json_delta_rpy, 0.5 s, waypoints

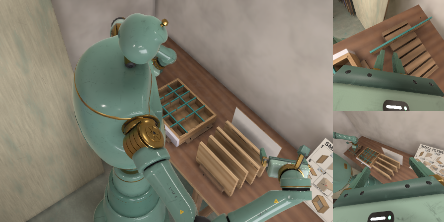R 458 -334 570, 28 79 -55, 94 -34 -1, 110. L 127 496 106, -61 17 -77, 27 96 0, 22. Base. Camera -49 -840 1566, 14 59 -80, 98 -18 4

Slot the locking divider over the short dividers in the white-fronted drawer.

{"right": {"position": {"x": -0.2, "y": 0.1, "z": 0.0}, "rotation": {"roll": 0.0, "pitch": -0.1, "yaw": 0.0}}, "left": {"position": {"x": -81.1, "y": 83.8, "z": -1.8}, "rotation": {"roll": 0.0, "pitch": 0.6, "yaw": -32.8}}, "base": {"forward": -0.1, "left": 0.0, "turn_left": 0.0}}
